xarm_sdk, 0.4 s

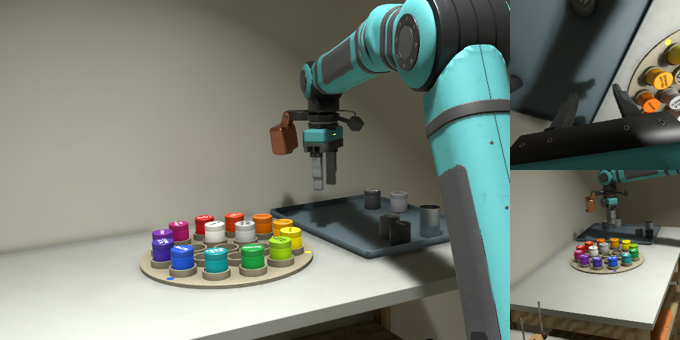R 821 -179 110, 0 1 -100, -59 81 1, 60. Camera -281 459 362, 91 -39 -17, -40 -92 -5
arm.set_servo_cartesian([820.5, -179.1, 110.5, 179.5, 0.1, -143.9])
arm.set_gripper_position(463)

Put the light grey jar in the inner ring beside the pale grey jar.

arm.set_servo_cartesian([838.0, -295.2, 110.5, 179.8, 0.0, -144.0])
